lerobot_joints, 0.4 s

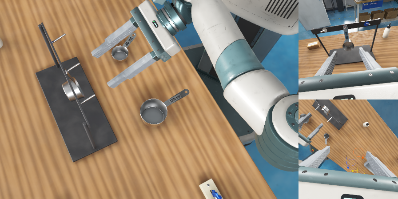R joints 10 125 15 108 132 -101 24, 367 -478 1215, 0 0 -100, 0 -100 0, 128. L joints 94 -10 -97 126 -151 96 104, 462 -253 986, 73 -49 -47, -55 -83 0, 76. Torso joints 618. Camera 742 -23 1639, -36 -15 -92, -48 88 5
{"right_j1.pos": 10.4, "right_j2.pos": 125.4, "right_j3.pos": 15.2, "right_j4.pos": 107.8, "right_j5.pos": 132.2, "right_j6.pos": -101.0, "right_j7.pos": 23.7, "right_grip.pos": 100, "left_j1.pos": 94.4, "left_j2.pos": -10.2, "left_j3.pos": -97.0, "left_j4.pos": 125.7, "left_j5.pos": -151.4, "left_j6.pos": 96.3, "left_j7.pos": 103.6, "left_grip.pos": 60, "t1.pos": 618.4}

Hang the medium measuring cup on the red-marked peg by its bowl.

{"done": true}
